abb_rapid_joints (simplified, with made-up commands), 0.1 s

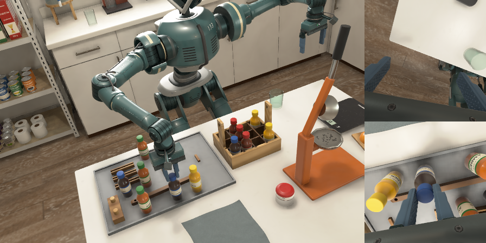R joints 102 57 -114 77 -80 78 27, 517 -408 872, 0 0 -100, -15 -99 0, 26. L joints 5 96 10 111 101 -101 23, 345 443 999, 0 0 -100, 0 -100 0, 110. Torso joints 333. Base. Camera 1293 -668 1720, -73 32 -61, 50 85 -15
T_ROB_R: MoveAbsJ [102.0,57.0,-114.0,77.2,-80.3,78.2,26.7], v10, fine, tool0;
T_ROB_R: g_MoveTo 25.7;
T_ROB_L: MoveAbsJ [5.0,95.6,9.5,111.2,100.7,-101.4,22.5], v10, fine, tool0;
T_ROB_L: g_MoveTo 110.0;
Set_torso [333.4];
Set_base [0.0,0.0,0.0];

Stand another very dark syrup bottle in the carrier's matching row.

T_ROB_R: MoveAbsJ [102.9,57.2,-113.8,78.0,-80.3,79.1,27.3], v40, fine, tool0;
T_ROB_R: g_MoveTo 0.0;
T_ROB_L: MoveAbsJ [5.3,95.4,9.5,111.3,100.5,-101.7,22.5], v20, fine, tool0;
Set_base [-0.1,-0.1,0.0];
